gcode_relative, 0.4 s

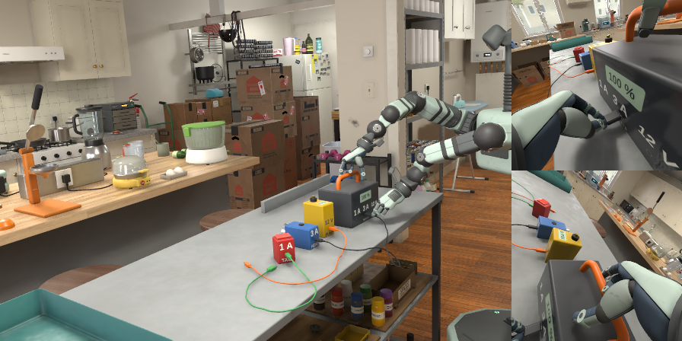R 686 -71 162, 10 18 -98, 94 -34 3, 44, tips 13 1 105, 12 78 105, 6 36 62, -9 34 55. L 630 -4 34, 32 -53 -79, -84 -54 3, 0, tips 12 -37 103, 13 -49 106, 6 -38 52, -8 -36 47. Base. Camera 1477 1533 573, -25 -95 -20, -96 27 -7

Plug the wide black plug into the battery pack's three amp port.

T1 G91 G1 X0.0 Y0.0 Z0.0 A0.0 B0.0 C0.0 S40.8
T1 M100 (index) 1.1 -0.6 0.0
T2 G91 G1 X-1.4 Y-2.3 Z-0.3
